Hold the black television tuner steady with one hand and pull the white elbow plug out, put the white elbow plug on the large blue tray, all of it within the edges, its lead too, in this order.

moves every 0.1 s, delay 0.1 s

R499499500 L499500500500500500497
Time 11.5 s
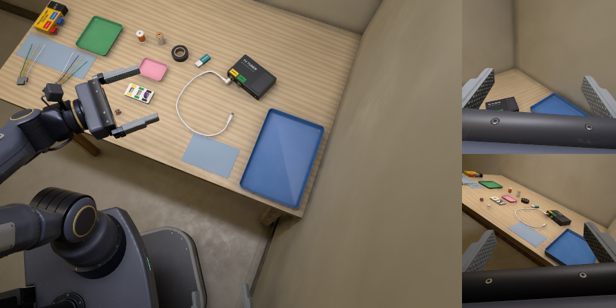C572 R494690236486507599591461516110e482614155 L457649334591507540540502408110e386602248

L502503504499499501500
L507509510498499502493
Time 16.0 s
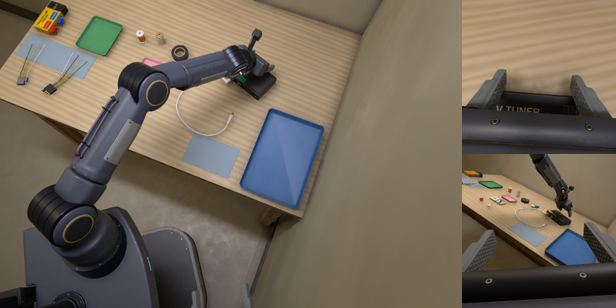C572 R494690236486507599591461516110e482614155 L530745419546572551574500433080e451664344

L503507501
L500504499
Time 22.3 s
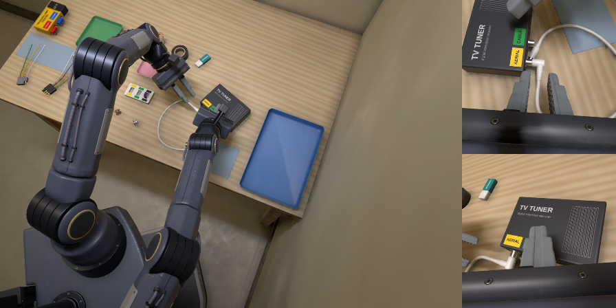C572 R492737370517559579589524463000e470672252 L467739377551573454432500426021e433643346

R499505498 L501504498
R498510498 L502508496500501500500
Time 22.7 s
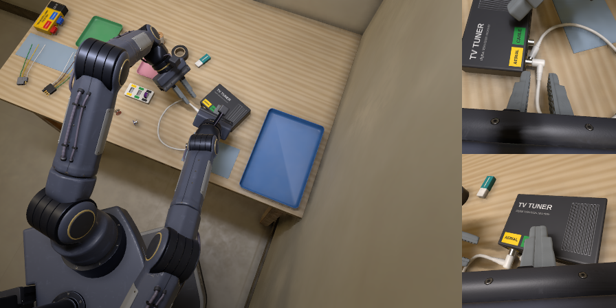C572 R491741370517559579589525463000e470674252 L468742376550573453432500427021e434645346

R499510497 L504514494
R499509497 L504513494
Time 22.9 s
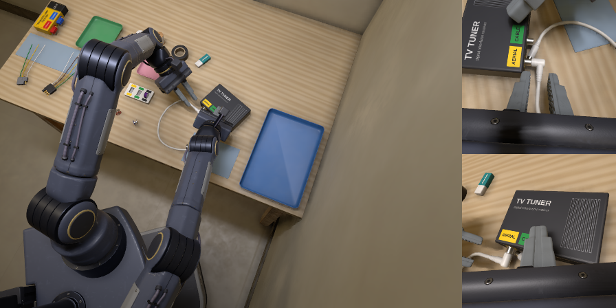C572 R491743369516559579589525463000e470676252 L469744376549573453431500427021e435647347

R499509497 L504512494
R499513496 L504510495
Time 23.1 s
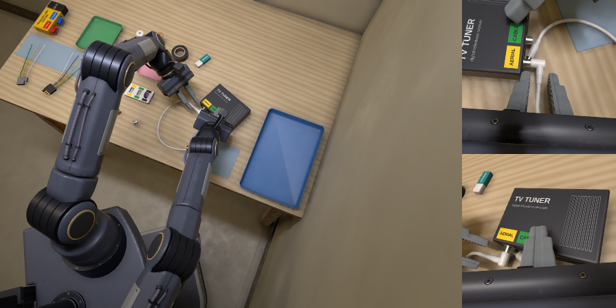C572 R491743369516558580589525463000e470677252 L470748374549573453431500427021e435648347

R498516496499500500500 L503508497
R498519496 L502506498
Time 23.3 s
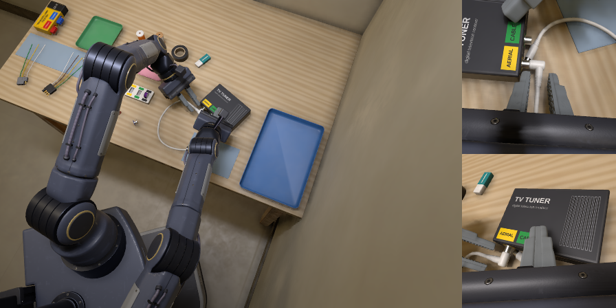C572 R491743369517557580589526463000e470677252 L470749374549573453431500427021e436650347

R498520496 L501503499
hold
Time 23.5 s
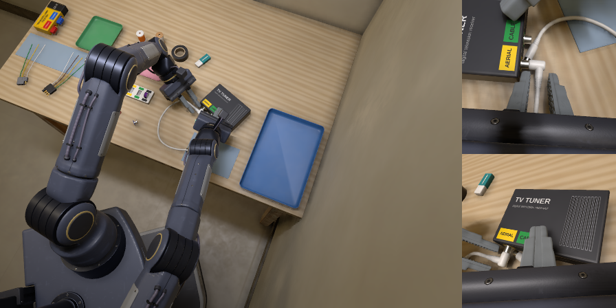C572 R491743369517556581590526464000e470677252 L471750373549573453431500427021e436650348

hold
L500500500500500500479
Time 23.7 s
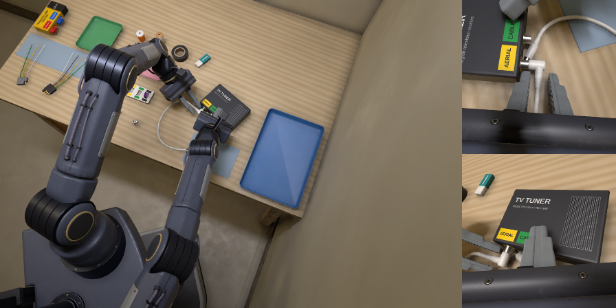C572 R491743369517556581590526464000e470677252 L471750373549573453431500427021e436650348

hold
hold
hold
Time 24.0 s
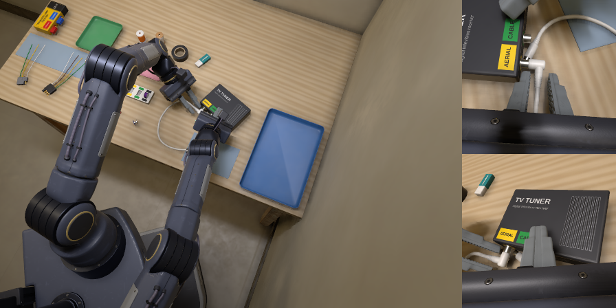C572 R491743369517556581590526464000e470677252 L471751373550573453431500427010e436650348

L500499499
hold
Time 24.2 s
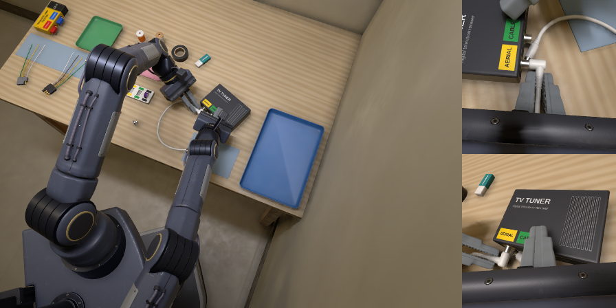C572 R491743369517556581590526464000e470677252 L471751373549573453431500427009e436650348

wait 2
L499499499500501500500
L499499498499502500500
L498499497499503500500
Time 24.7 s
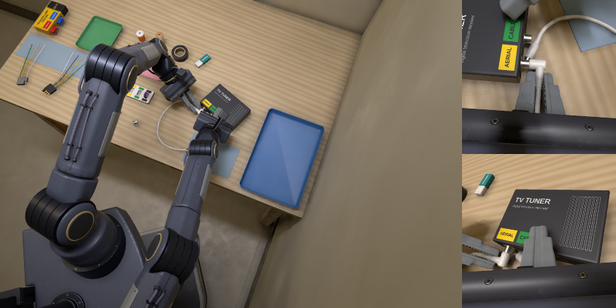C572 R491743369517556581590526464000e470677252 L471751373549573453431500428009e436650348

L497499496499503501500
L496499495499503501500
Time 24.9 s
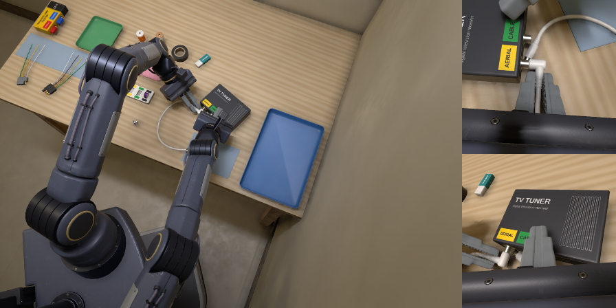C572 R491743369517556581590526464000e470676252 L471750373549573453430500428009e436651348

L495499495499504501500
L495499494
